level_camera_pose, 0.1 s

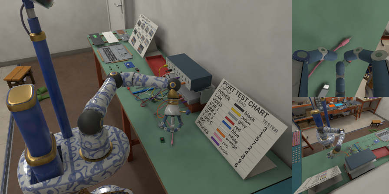R 113 881 929, -6 84 -53, -90 -28 -33, 16, tips 0 -16 133, 14 8 133, -14 8 133. Base. Camera 1722, -2 57 82, 100 3 0
R528720482494584447410472467016t500500500i500500500m500500500 B500500500

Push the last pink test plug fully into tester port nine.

R529727476498584446412472460016
